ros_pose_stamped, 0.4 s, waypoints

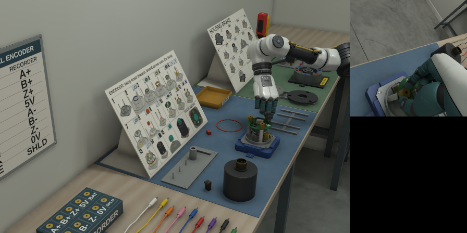R 474 -362 110, 0 0 -100, 28 96 0, 4, tips 15 33 124, 15 61 126, 7 43 73, -10 41 65, -21 39 59. Base. Camera 1257 756 797, -33 -82 -46, -93 37 0
pose: {position: {x: 0.4737, y: -0.3620, z: 0.1100}, orientation: {x: -0.139, y: -0.990, z: 0.000, w: 0.001}}
gripper: {position: 0.0040}
thumb: {thumb_x: 0.0149, thumb_y: 0.0330, thumb_z: 0.1238}
index: {index_x: 0.0154, index_y: 0.0607, index_z: 0.1258}
middle: {middle_x: 0.0065, middle_y: 0.0433, middle_z: 0.0735}
ring: {ring_x: -0.0096, ring_y: 0.0406, ring_z: 0.0655}
little: {little_x: -0.0215, little_y: 0.0394, little_z: 0.0592}
base: {forward: 0.0000, left: 0.0000, turn_left: 0.000}

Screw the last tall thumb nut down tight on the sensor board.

pose: {position: {x: 0.4727, y: -0.3635, z: 0.1103}, orientation: {x: -0.457, y: -0.890, z: 0.003, w: 0.000}}
gripper: {position: 0.0000}
thumb: {thumb_x: 0.0171, thumb_y: 0.0485, thumb_z: 0.1189}
index: {index_x: 0.0189, index_y: 0.0412, index_z: 0.1188}
middle: {middle_x: 0.0066, middle_y: 0.0433, middle_z: 0.0683}
ring: {ring_x: -0.0096, ring_y: 0.0406, ring_z: 0.0602}
little: {little_x: -0.0207, little_y: 0.0399, little_z: 0.0548}
base: {forward: 0.0001, left: -0.0001, turn_left: 0.000}
